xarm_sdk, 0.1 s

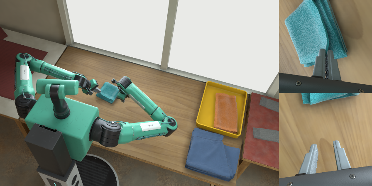R 486 -169 99, 14 6 -99, 98 -14 13, 29. L 517 38 46, 39 -44 -81, -53 61 -59, 3. Base. Camera -609 -608 1780, 56 17 -81, 33 -94 3
right.set_servo_cartesian([486.3, -169.1, 99.1, 172.7, -4.6, 82.4])
right.set_gripper_position(228)
left.set_servo_cartesian([517.1, 38.0, 46.4, -143.9, 0.1, -139.0])
left.set_gripper_position(20)
base.move(0.0, 0.0, 0.0)

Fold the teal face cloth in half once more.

right.set_servo_cartesian([486.4, -169.1, 99.0, 172.7, -4.6, 82.4])
left.set_servo_cartesian([511.8, 39.8, 40.5, -142.5, 0.2, -139.0])
left.set_gripper_position(0)
base.move(0.0, -0.2, 0.0)
